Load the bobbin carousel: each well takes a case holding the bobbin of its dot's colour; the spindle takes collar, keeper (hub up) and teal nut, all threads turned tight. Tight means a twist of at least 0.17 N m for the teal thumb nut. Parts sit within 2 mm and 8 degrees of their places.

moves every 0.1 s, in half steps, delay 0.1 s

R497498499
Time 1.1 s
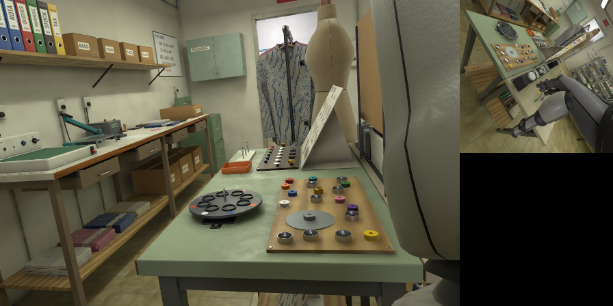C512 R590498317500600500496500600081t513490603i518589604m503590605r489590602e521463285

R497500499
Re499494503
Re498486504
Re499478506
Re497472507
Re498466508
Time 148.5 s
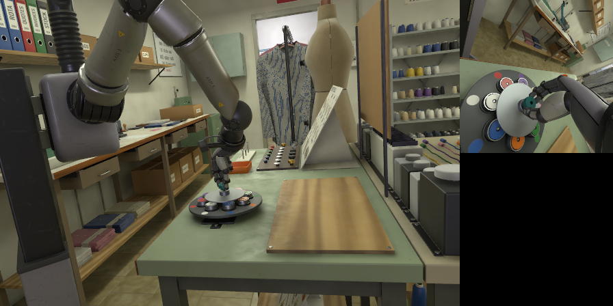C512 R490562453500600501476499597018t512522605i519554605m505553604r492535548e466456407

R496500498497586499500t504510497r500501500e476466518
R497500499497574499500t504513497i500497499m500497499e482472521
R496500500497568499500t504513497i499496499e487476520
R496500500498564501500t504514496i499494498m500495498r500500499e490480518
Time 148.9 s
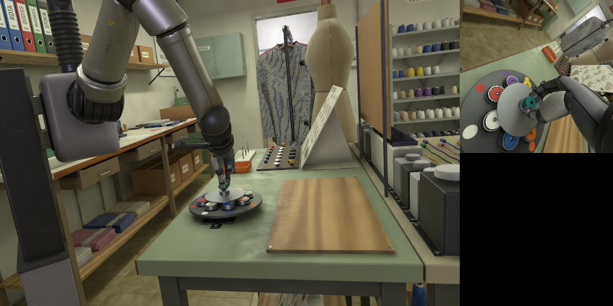C512 R490562453500600501522499597017t513523604i520554605m505552604r492536548e463451410

R496500500498548501500m500496499e494486513
R496500500497528499500
hold
hold
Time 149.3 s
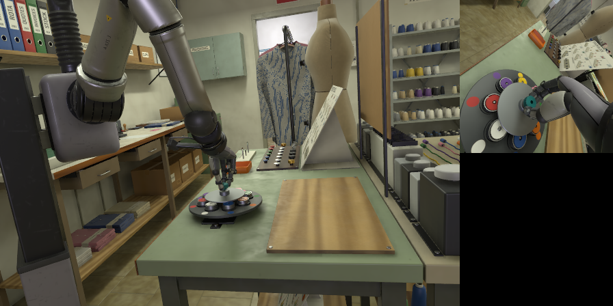C512 R490562452500600500543500590017t513524604i520555605m505552605r492536547e462450411

R495498503500500500500
hold
hold
hold
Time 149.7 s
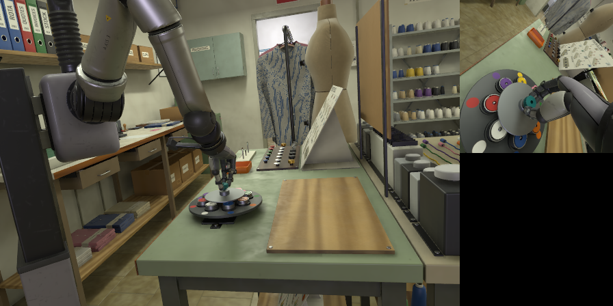C512 R490562452500600500543500590017t513524604i520555605m505552605r492536547e461450411

Rt502508498i499496499m500498499e505494516
R496498500499490498500t500501500i500499500m500499500e514488536
R498498501499458498500t500499500i500501500m500501500e534482587
R498500501499422498500t500497500i500502500m500502500e550490617
R497500502498388501500t500497500i500503500m500503500
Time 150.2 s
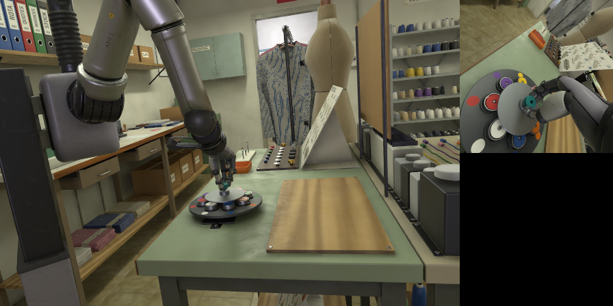C512 R490562452501600500532499595020t513523604i520557605m505554605r492536547e466447421

R495502503499366503500m500503500
R492500503498352504500i500501500e548528572
R493500500498346504500t500499500m500503500r500499503e540534526
R494500499499344503500r500499504e534536490
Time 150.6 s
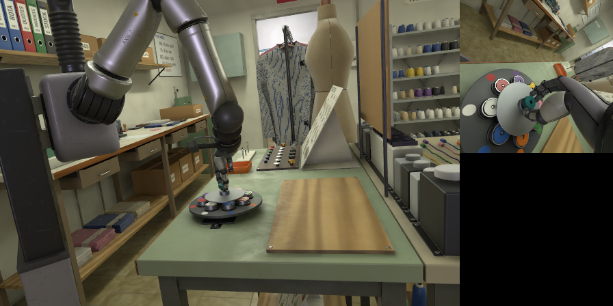C512 R490562453501600501459500591025t513520604i520559605m505557605r492536547e474451434

R498500497500344500500r500499504e531540471
R501500497499344498500r500499503e530542472
R504498500501342497500e528540480
R504498502501344497500t499501500r500500501e526538488
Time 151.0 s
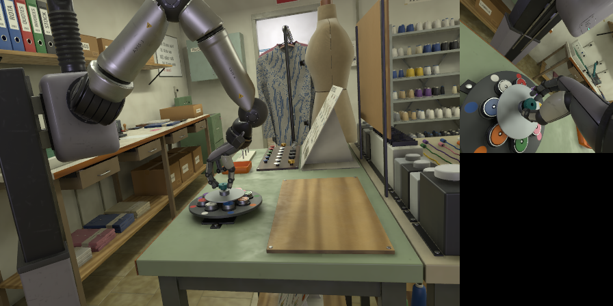C512 R489562453499600501403499525027t513519604i520559605m505559605r492534552e479457430

R504498502501344497500e522530498
R503498501501344497500t500502500i500499500r500500503e515520509
R501498502501344497500t500507499i500496500m500498500r500500502e510510512
R501498502499370498500t501511498i500494499m500495499r500500499
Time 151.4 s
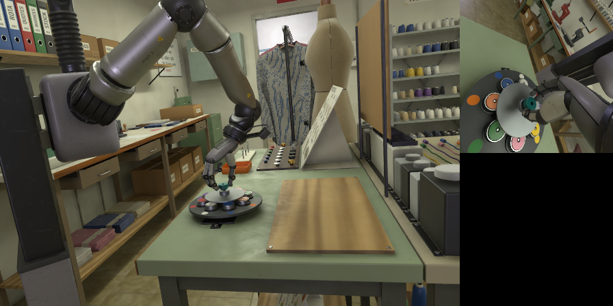C512 R490562453499600500420500440026t513520604i520558605m505559605r492534554e482461431

R499498503500420500500t499500500i500499500m500498500r500500501
R497498502500490500500t499503500i500499500
R496498500500562500500t499507498i499497499m500499499r500500499
R497500499500612500500e505526447
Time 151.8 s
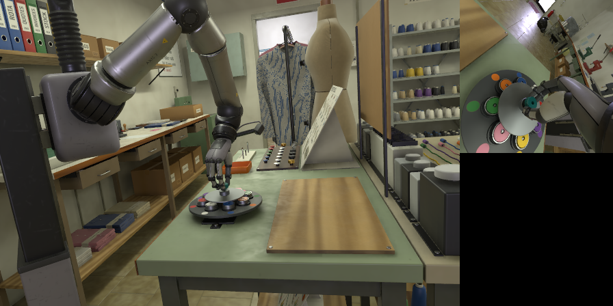C512 R490562453500600500448500415021t514522604i520556605m505556605r492534555e482461431

R500500500500640500500t500506499m500499500
R497500499500652500500t501506499m500498500r500500498
R498498501500656500500t502507499i500497500m500497500r500500498
R497498502500656500500t502508498m500496499r500500498
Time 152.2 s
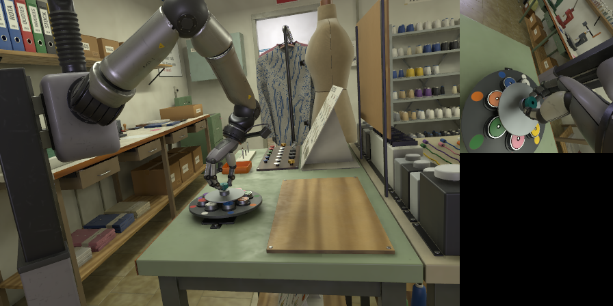C512 R490562453500600500406500465019t512524604i519554605m505556604r492534552e482465423

R498498501500656500500t503510497i500496499r500500498
R497500502501656502500t502511497i499495498m500495498r500500498e440490417
R496500505501656502500t502511497r500501498e440462453
R498498504499648503500i499494499m500494498e443442489
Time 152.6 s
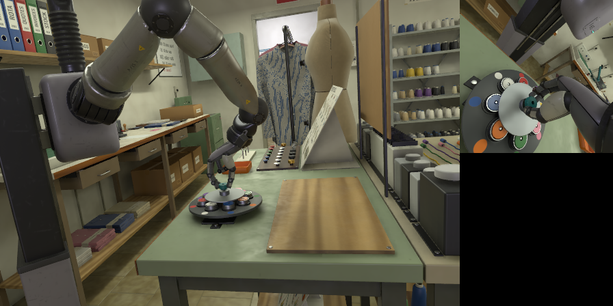C512 R490562453501600501420500560017t513524604i520554605m505555604r492534549e472464405

R499498503498632501500t502512497i499495499m500496499r500501499e453440508
R500498500498618501500t502513496r500501499e459450510
R500498500497602499500e466458514
R500500500497586499500e476466518
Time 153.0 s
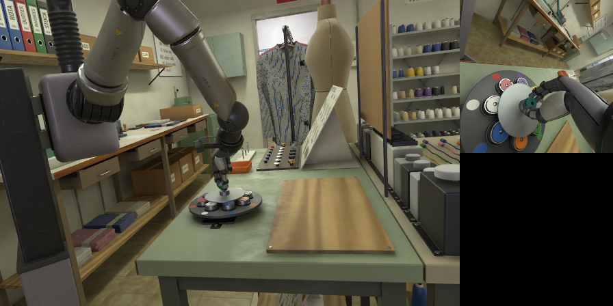C512 R490562453500600501483499599017t513523604i520553605m505554604r492536548e465455407

R500498500497574499500e483470522
R500498500499568498500e488476522
R500498500500564500500t501508498i500498499m500498499e490480521
R500500500498550501500t500504500i500499500m500499500e495484522
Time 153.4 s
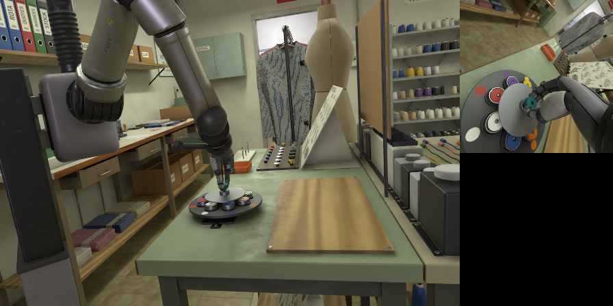C512 R490562453500600501521499598017t514524604i520553605m505554604r492536547e463451409

R500500500498526501500t500499500i499500500m500499500e504486528
R503500501499484498500t500498500i500501500m500501500e525482574
R503500501499438498500t500497500i500502500m500502500e545486609
R501500502500400500500t500497500i500502500m500503500
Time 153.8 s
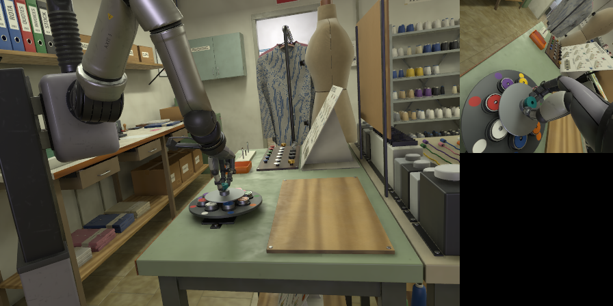C512 R490562452501600500535499594021t513522604i520556605m505556605r492536547e465448420

R497500502499372503500m500502500e557514620
R492500503498356504500t500499500e551526588
R491500501498348504500i500502500r500499503e542532540
R493500500499344503500e536536496
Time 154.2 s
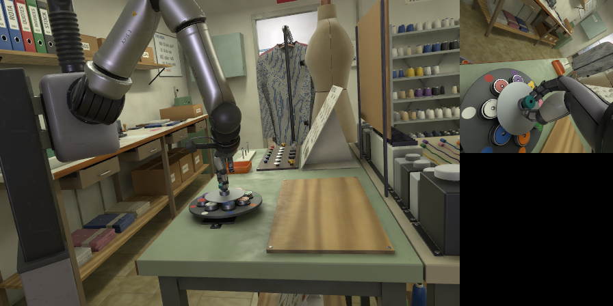C512 R490562453501600501465500593025t513520604i520557605m505558605r492536547e474450435

R498500497499344503500m500501500r500499503e532540472
R501500497500344500500e531540471
R503500498499344498500e529540475
R504498500500344496500e526538486
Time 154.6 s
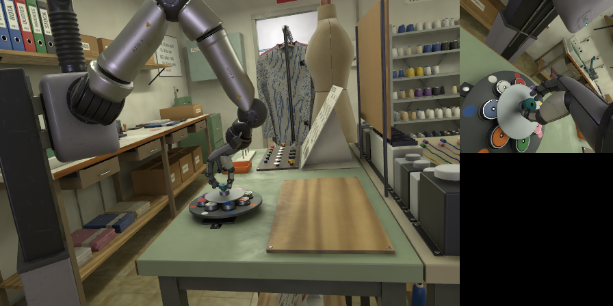C512 R489562453498600501405498531027t514519605i520559605m505559605r492534551e479457431

R504498502501344497500e523532495
R502498503501344497500t499502500r500499505e517522508
R501498502501344497500t499506499i500497500m500498500r500499504e513516509
R501498502501360497500t500510498i500495499m500496499r500500501
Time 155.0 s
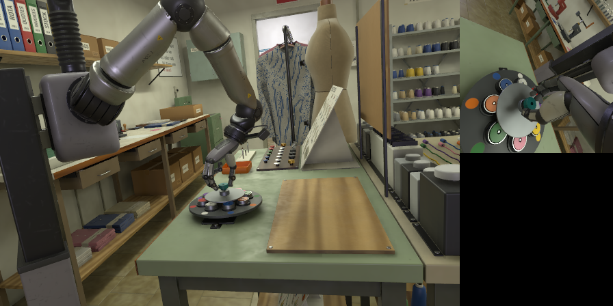C512 R489562453499600500416500445027t513520605i520559605m505559605r492534553e482461431

R499498503500404500500t500513497i499494499m500494499r500500497
R499498503500450500500m500496499
Rt499498501i500502501m500501501r500500502
Rt498497501
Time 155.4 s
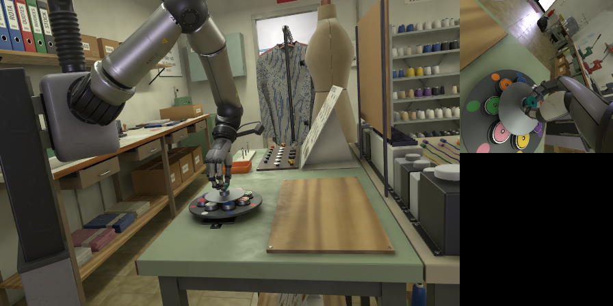C512 R490562453500600500455500411018t514525604i519555605m505556605r492534552e482461433

R496498500t497497501
Rt498499500i500498500m500499500
R498500501499536498500t500505499i500497499m500498499e505512482
R498500501499584498500t501511497i500494498m500496498r500500499
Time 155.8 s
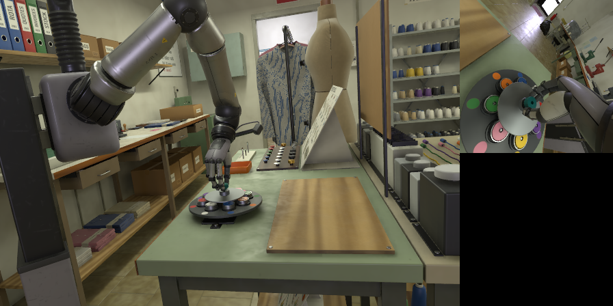C512 R490562453500600500456500410022t512522605i520556606m505557605r492534555e482461433

R498500501500626500500t501512497m500495498r500500497
R498498501500646500500t501509498m500496499
R498498501500654500500t502510497m500496499
R498498501500656500500t503511497i499495499m500495499r500500498
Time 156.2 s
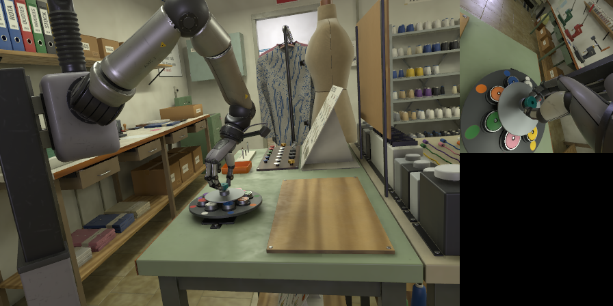C512 R490562453501600500409501459018t511524604i520554605m505555605r492534552e482465422

R498498501500656500500t503513496m500494498r500500498
R498498501501656502500i499494499r500500498
R497498502501654502500t503512497r500500498e440486424
R495498503501654502500r500500498e439456463
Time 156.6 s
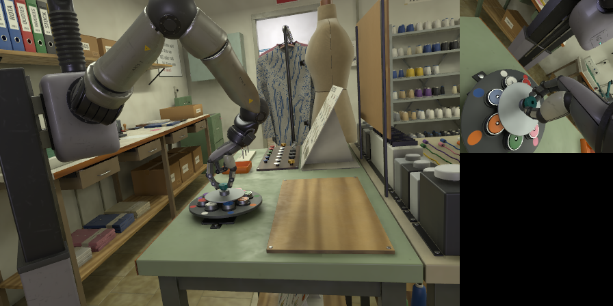C512 R490562453501600500411501545017t512525604i521554605m506555605r492534550e474465407

R497498502501644502500r500501498e445440495
R498498501498628501500t502511497i499496499m499497499e453442508
R498498501498614501500t502509497i499498499m499499499e459452510
R498498501497598499500t502507499i499499500m500499500r499501499e468460513
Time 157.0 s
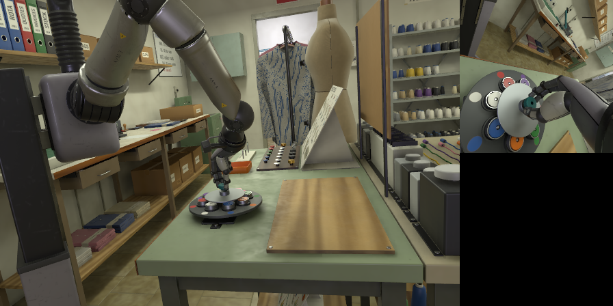C512 R490562453500600501471499596018t512523605i520553605m505554605r492535548e466456406

R497498499497584499500r499501500e476466518
R498498501497572499500t503511497i499497499e485470521
R498500501498566501500t503511497m500497499e490476521
R498500501500562500500t502507498i500498499m500498499e491480520
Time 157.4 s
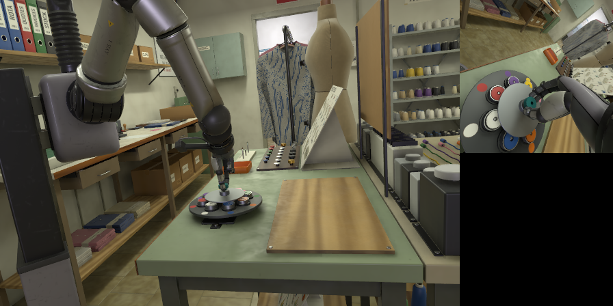C512 R490562453500600501519499598018t512523605i520554605m505555605r491536548e463451409

R497500499499544498500t500502500i500499500m500499500e498484523
R498498501499518498500t500499500i500501500m500501500e505484535
R501498502499474498500t500497500i500502500m500502500e530480581
R501500502499432498500t500496500i500503500m500503500e547486612
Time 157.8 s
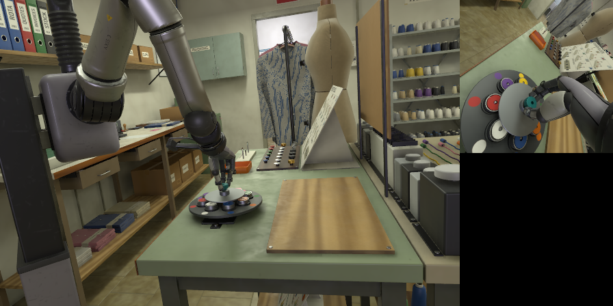C512 R490562453500600500540500592021t512523605i520556606m505556605r491536548e463449415

R499500503500398500500t500495500i500504500m500504500
R495500503499372503500m500502500e555516617
R492500503498356504500t500498500r500499502e548526583
R492500503498346504500t501500500r500499504e541532535
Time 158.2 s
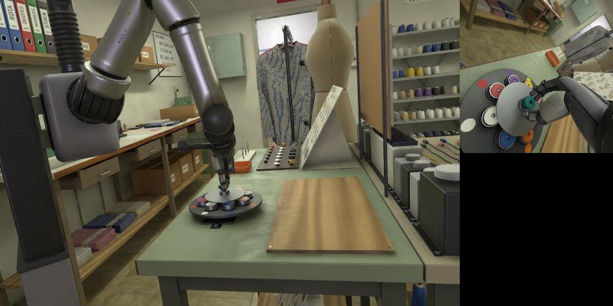C512 R490562453501600501484499599029t512518605i520560606m505560605r491536548e472449434

R496500500499344503500t501501500r500499505e535536492
R498500497500344500500r501499504e531540471
R502500496499344498500r501499503e530540472
R503500498501344497500t499502500e528540477
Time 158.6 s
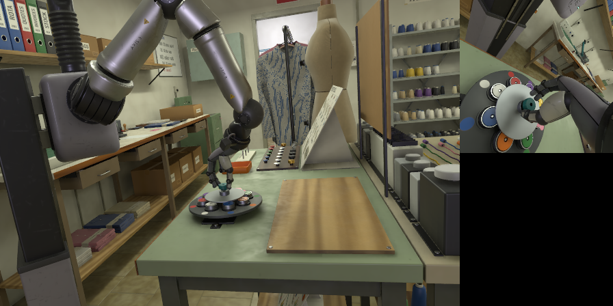C512 R489562453499600501413498549029t513518605i520560606m505559605r492534553e478455431

R504498500501344497500r500500501e527538487
R503498501501344497500e522532498
R503498501501344497500t500502500i500498500m500499500r500500501e516520511
R501498502501344497500t501506499i499496499m500497499r499500500e512514511
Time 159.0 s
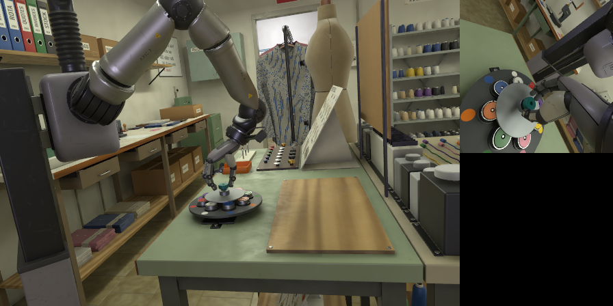C512 R489562453499600501403499474028t512519605i520560606m505559605r492534555e481460430

R501498502501364497500t500502500i500498500m500498500r500500501
R501498502499410498500t500502500i500499500
R499498503499474498500t500506499i500498500m500498500r500500499e501502502
R498500501499548498500t501512497i499494499m500495499r500500497
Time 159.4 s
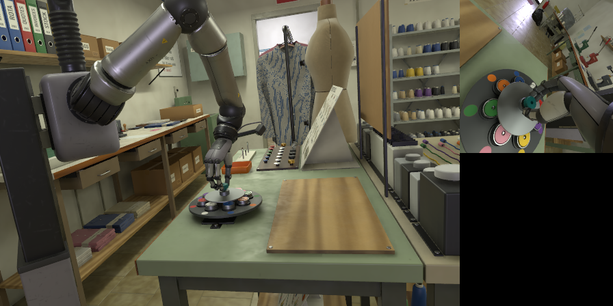C512 R490562453500600500452500412023t513522605i520557605m505557605r492534556e482461433

R500500500500604500500t501513496i499493498m500494498
R499500498500638500500i499493498r500500498
R499498498500650500500r500500498
R497498499500656500500t503511497r500500498
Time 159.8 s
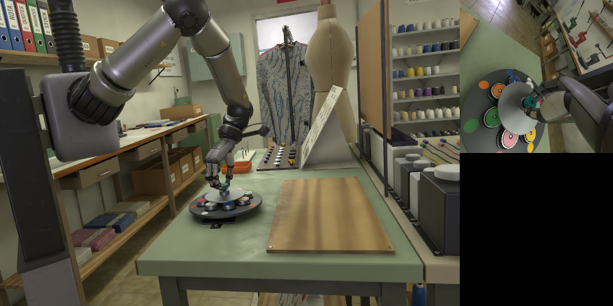C512 R490562453500600500413500450017t511525604i520555605m506554604r492534552e482464424

R498498501500658500500r500500498
R498498501499658503500t504512497r500500498
R497498499499658503500
R495500503501658502500r500501498e437470441
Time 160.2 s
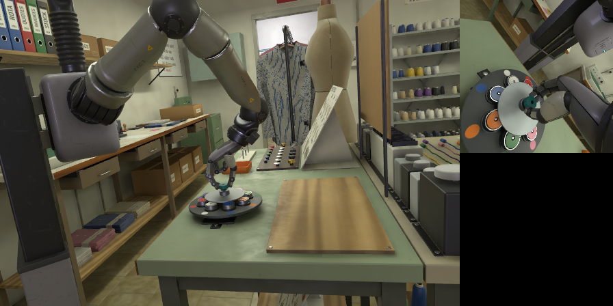C512 R490562453501600500407501536017t511525604i520555605m506555604r492534550e475466409

R495498503501652502500e439446479
R497498502500638500500e448438504
R497498499498624501500e455448507
R497498499498610501500t505513496i500496499r500501499e463458509
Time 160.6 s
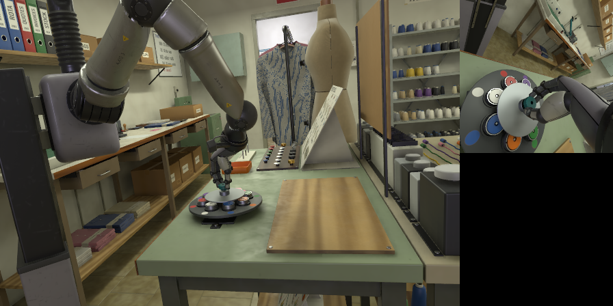C512 R490562453500600501463499593017t511524604i520554605m506553604r492535548e467457407

R497498499498592501500e473466513
R497498499498578501500r500501499e480470517
R496498500498570501500i499496499e486474519
R496500500498568501500e490478518
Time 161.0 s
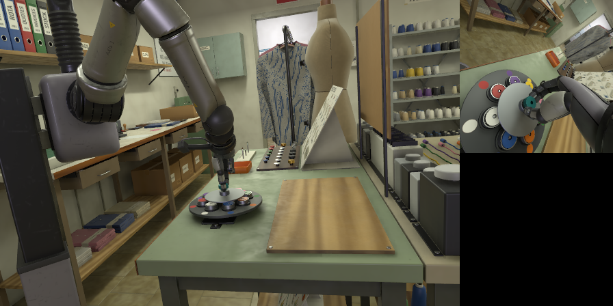C512 R490562453500600501514499599017t512524604i520554605m506553604r492536547e463452409

R496500500497556499500e492484514
R496500500497536499500
hold
hold
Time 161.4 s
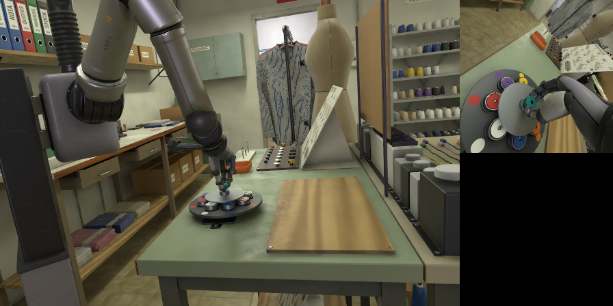C512 R490562452500600500541500591017t512524604i520555605m506554604r492536547e462450410

hold
hold
Rt504510498e504494514
R498498501500492500500t501504500i500498500m500499500e512490535
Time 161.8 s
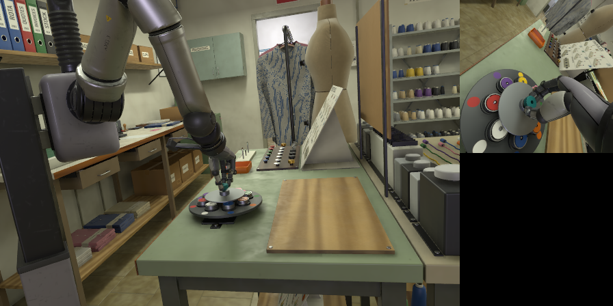C512 R490562452500600500542500591017t512525604i520555605m506554604r492536547e462450410

R500498500499460498500t500499500i500501500m500501500e533482586
R499498503500426500500t500498500i500502500m500502500
R498500504498394501500t500497500i500502500m500503500e556502623
R497502502499370503500
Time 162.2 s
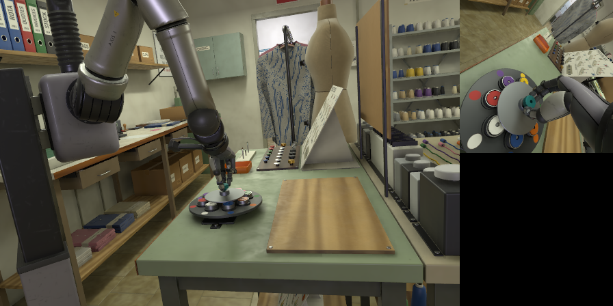C512 R490562452502600500526499597020t513523604i520557605m506555604r492536547e466448421

R494502502499354503500e547526579
R493500500499346503500e538532530
R494500499499344503500i500501500r500499502e533536493
R498498497498344501500e531538471
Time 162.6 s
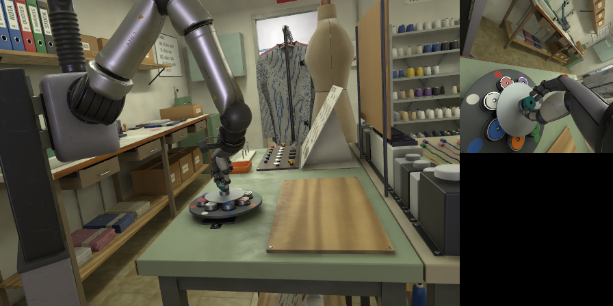C512 R490562453500600501441499581025t513520605i520558605m506557605r492536547e475453434

R501500497499344498500t499501499e531540474
R504500500500344496500e527540478
R504498502501344497500e526536488
R504498502501344497500e522530498
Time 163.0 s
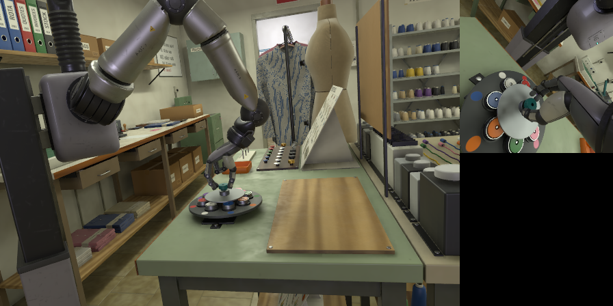C512 R489562453499600500400499505026t513520604i520559605m506558605r492535549e480459430

R502498503501344497500i500499500r500499506e515520509
R499498503502344499500t500505500i499497500m500498500r500499505e509512511
R499498503502368499500t501509499i499495499m500496499r500500501
R500498504500416500500t501511498i499494499m499496499
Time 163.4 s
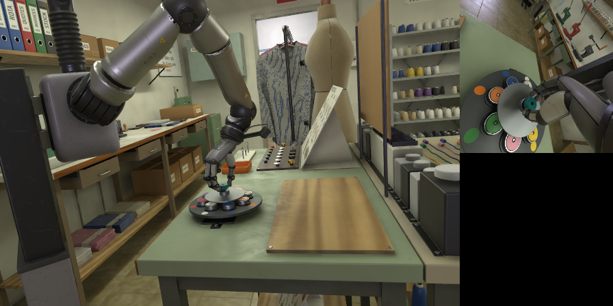C512 R490562453499600500433500426023t513521604i520557605m506557605r492534554e482461432

R498498504500482500500e503504498
R496498500499554498500t499510497i500495499m500495499r500500498
R496498500500608500500r500500498
R497498499500638500500i499494498m500494498r500500498
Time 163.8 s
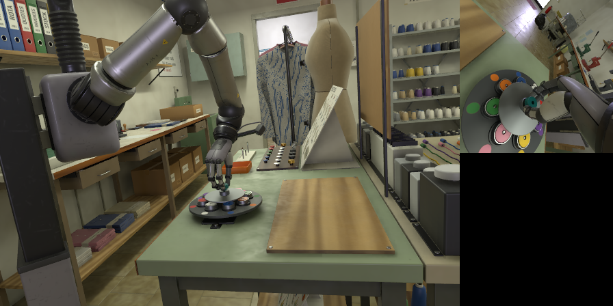C512 R490562453500600500438500422017t514524604i520554605m505555604r492535551e483463429

R497498502500652500500t500511497r500501498
R497498502500656500500i499496499r500501498
R497498502500656500500t501511497r500501498
R499498503500656500500
